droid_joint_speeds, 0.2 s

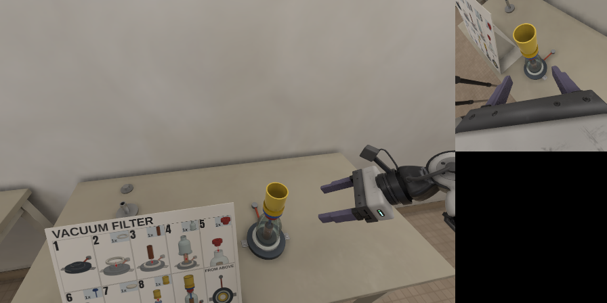R joints 117 78 -68 109 -54 93 -58, 508 -298 272, 38 59 -71, 84 -54 0, 82. Torso joints 664. Base. Camera 254 -14 667, 77 -13 -62, -17 -99 0

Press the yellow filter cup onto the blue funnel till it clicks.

[0.00, -0.11, 0.15, -0.14, 0.02, 0.18, -0.03, 0.26, -0.002, 0.000, 0.000, 0.00]
